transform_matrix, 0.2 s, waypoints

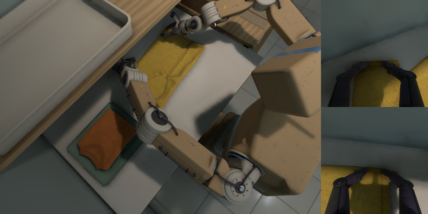R 677 -177 14, 77 7 -63, 9 -100 0, 34, tips 0 -26 146, 0 25 146. L 726 105 18, 69 -33 -65, -43 -90 0, 34, tips 0 26 146, 0 -25 147. Base. Camera 194 380 826, 27 -24 -93, -78 -63 -6
right matrix: 0.631 0.089 0.771 0.677 0.053 -0.996 0.071 -0.177 0.774 -0.004 -0.633 0.014; gripper: 0.034; thumb: 0.000 -0.026 0.146; index: 0.000 0.025 0.146
left matrix: 0.584 -0.431 0.688 0.726 -0.275 -0.902 -0.332 0.105 0.764 0.005 -0.646 0.018; gripper: 0.034; thumb: 0.000 0.026 0.146; index: 0.000 -0.025 0.147
base: 0.000 0.000 0.000

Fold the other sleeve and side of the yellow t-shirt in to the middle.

right matrix: 0.636 0.089 0.766 0.677 0.057 -0.996 0.068 -0.178 0.769 0.000 -0.639 0.010; gripper: 0.026; thumb: 0.000 -0.020 0.144; index: 0.000 0.016 0.144
left matrix: 0.584 -0.431 0.688 0.726 -0.276 -0.902 -0.332 0.105 0.764 0.004 -0.646 0.018; thumb: 0.000 0.025 0.146; index: 0.000 -0.024 0.147
